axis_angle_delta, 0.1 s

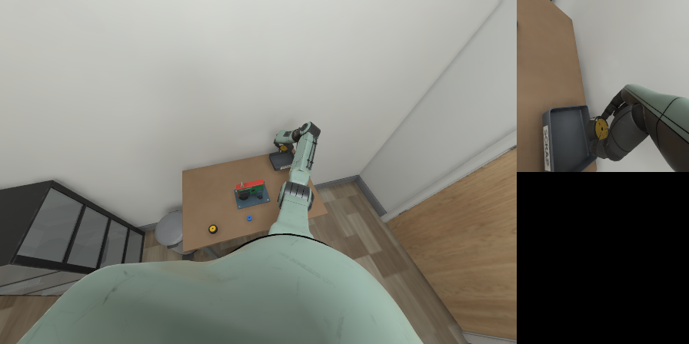R 796 208 120, 32 0 -95, 10 99 3, 31, tips 20 22 149, 19 91 150, 8 54 76, -14 51 67. Base. Head 26 54. Camera 96 32 854, 53 26 -81, 44 -90 0

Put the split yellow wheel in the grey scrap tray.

position: 0.6 -0.1 -2.4; rotation: -0.19 -0.89 -0.42 1.0; gripper: 1.6; thumb: 0.1 1.9 -0.3; index: 0.2 -1.9 -0.3; middle: 0.0 0.0 0.1; ring: 0.0 -0.1 0.1
head: -0.1 0.0
